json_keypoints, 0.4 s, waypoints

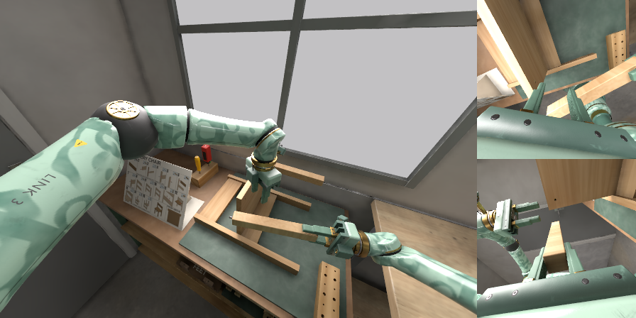R 382 -177 279, 15 99 1, 1 0 -100, 32. L 476 -42 332, -1 1 -100, -84 -54 0, 44. Base. Head 3 36. Camera 121 5 734, 80 5 -59, 6 -100 0
{"right": {"points": [363.9, -295.3, 278.0, 381.8, -176.8, 304.5, 382.4, -176.6, 253.0]}, "left": {"points": [477.7, -43.8, 451.6, 449.5, -59.7, 331.8, 502.8, -25.2, 331.5]}, "base": [0.0, 0.0, 0.000], "head": [0.059, 0.635]}

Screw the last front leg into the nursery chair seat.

{"right": {"points": [336.2, -325.9, 266.5, 382.5, -215.2, 276.6, 383.8, -215.8, 256.6]}, "left": {"points": [537.8, -21.1, 457.9, 520.2, -46.5, 337.7, 553.6, 7.6, 338.2]}}
